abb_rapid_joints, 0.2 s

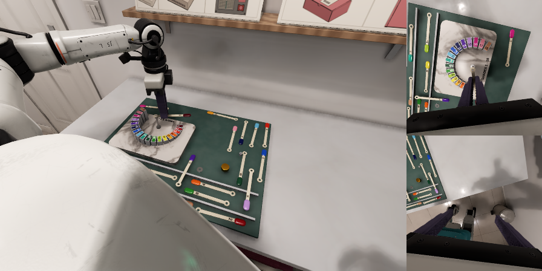R joints 117 42 -79 117 -58 105 -99, 326 -152 301, 0 0 -100, 0 -100 0, 128. L joints 94 84 -96 97 -90 89 148, 398 502 93, 0 0 -100, 71 71 0, 8. Torso joints 393. Base. Camera 128 55 503, 50 48 -72, 69 -73 0
T_ROB_R: MoveAbsJ [117.0,41.8,-79.3,116.9,-58.0,105.0,-98.6], vmax, fine, tool0;
T_ROB_R: g_MoveTo 128.0;
T_ROB_L: MoveAbsJ [94.3,84.1,-95.8,96.8,-89.9,88.6,147.8], vmax, fine, tool0;
T_ROB_L: g_MoveTo 7.9;
Set_torso [393.0];
Set_base [0.0,0.0,0.0];

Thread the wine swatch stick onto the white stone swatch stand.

T_ROB_L: MoveAbsJ [94.2,84.1,-95.9,96.8,-89.9,88.5,147.8], vmax, fine, tool0;
T_ROB_L: g_MoveTo 0.0;
